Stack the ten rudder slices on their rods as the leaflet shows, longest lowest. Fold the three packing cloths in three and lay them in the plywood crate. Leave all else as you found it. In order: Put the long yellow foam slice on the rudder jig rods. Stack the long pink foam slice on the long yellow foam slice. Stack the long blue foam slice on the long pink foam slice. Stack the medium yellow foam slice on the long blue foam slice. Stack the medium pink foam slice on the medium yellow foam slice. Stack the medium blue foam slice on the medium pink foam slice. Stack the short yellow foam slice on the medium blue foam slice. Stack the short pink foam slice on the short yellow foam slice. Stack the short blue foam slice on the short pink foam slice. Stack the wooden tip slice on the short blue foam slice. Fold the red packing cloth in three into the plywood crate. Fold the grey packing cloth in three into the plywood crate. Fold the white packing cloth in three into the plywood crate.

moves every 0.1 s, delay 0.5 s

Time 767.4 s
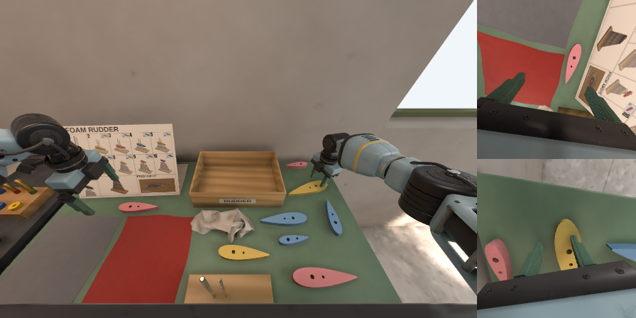C543 R591645367501600498535498406046e597567295 L399603318500600500500500600110e359541253 E500543

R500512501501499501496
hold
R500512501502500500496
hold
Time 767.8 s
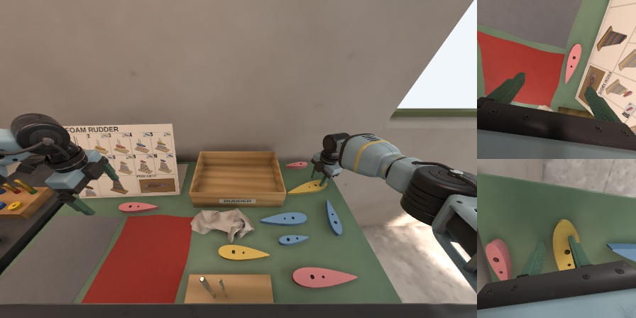C543 R591645367501600499535499406039e598567295 L399603318500600500500500600110e359541253 E500543

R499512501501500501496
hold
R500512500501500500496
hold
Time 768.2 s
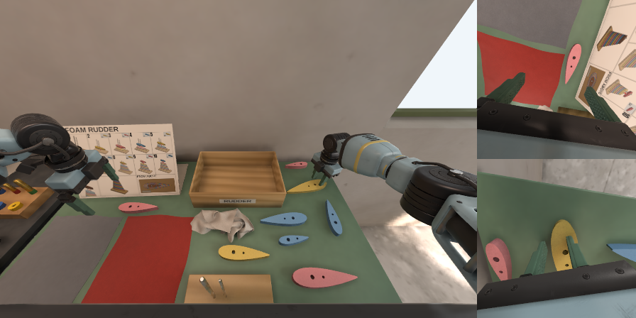C543 R591645367500600499535499406033e598567295 L399603318500600500500500600110e359541253 E500543

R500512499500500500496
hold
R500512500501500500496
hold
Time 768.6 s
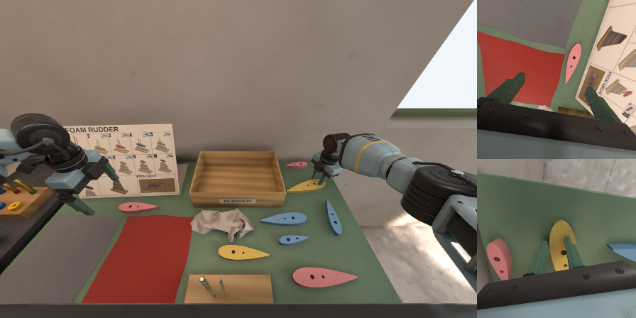C543 R591645368500600500535500406026e598567295 L399603318500600500500500600110e359541253 E500543

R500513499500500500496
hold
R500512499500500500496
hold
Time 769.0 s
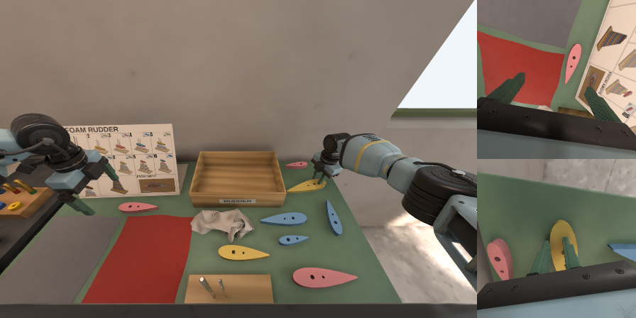C543 R591645367500600500535500406020e598567295 L399603318500600500500500600110e359541253 E500543

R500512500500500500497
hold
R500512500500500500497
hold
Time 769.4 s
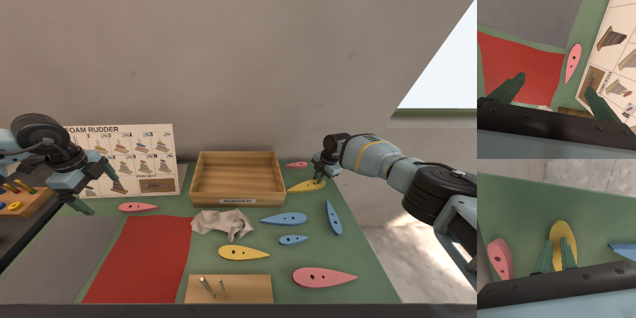C543 R591645367500600500535500406012e599567295 L399603318500600500500500600110e359541253 E500543

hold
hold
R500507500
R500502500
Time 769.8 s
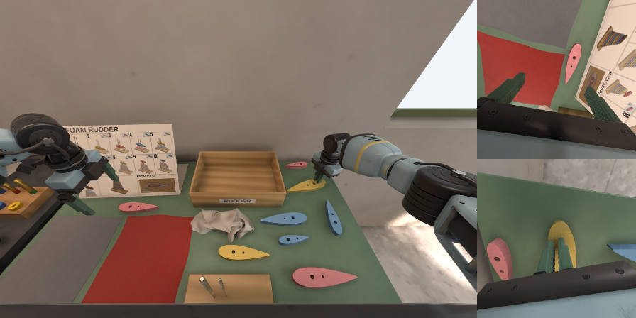C543 R591645368500600500535500406002e599567295 L399603318500600500500500600110e359541253 E500543

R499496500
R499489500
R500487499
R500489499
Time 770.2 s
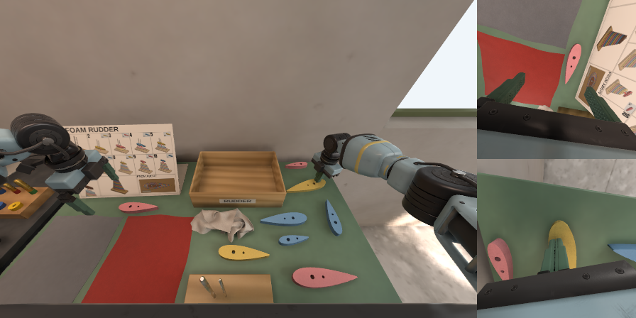C543 R591645367500600500535500406000e599567295 L399603318500600500500500600110e359541253 E500543

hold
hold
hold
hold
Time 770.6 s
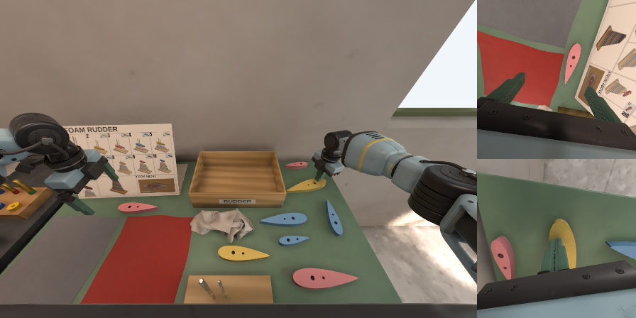C543 R590641367500600500535500406000e601565293 L399603318500600500500500600110e359541252 E500543

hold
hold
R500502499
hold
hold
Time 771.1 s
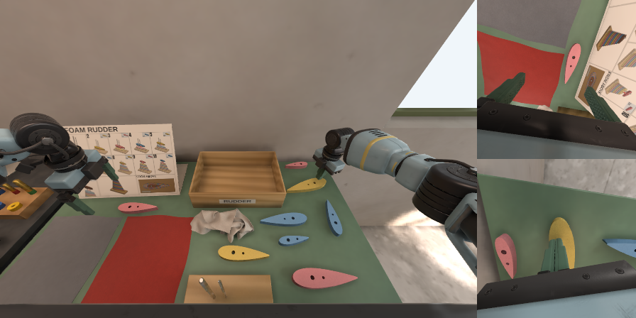C543 R590639367500600500535500406000e601564293 L399603318500600500500500600110e359541252 E500543

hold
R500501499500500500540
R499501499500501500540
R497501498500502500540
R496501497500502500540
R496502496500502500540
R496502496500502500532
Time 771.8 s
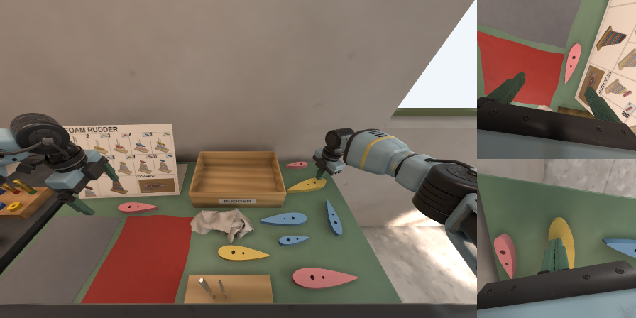C543 R590640367500600500535500406000e602564293 L399603318500600500500500600110e359541252 E500543

R495502497500503500500
R496501497
R497501497500501500500
R499501498500501500500
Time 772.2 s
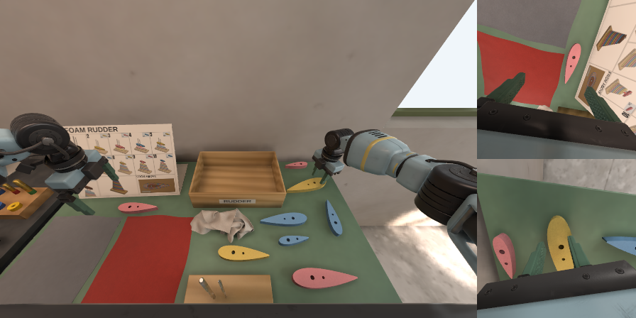C543 R589640366500600500532500405055e603564292 L399603318500600500500500600110e359541252 E500543

R499503500
R500505500
R500508500
R500511500
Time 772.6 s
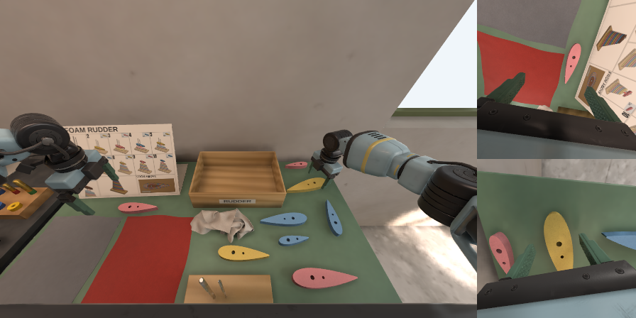C543 R587640364500600500529500404080e604564292 L399603318500600500500500600110e359541252 E500543

R500512500
R500511500
R500508500
R499506500
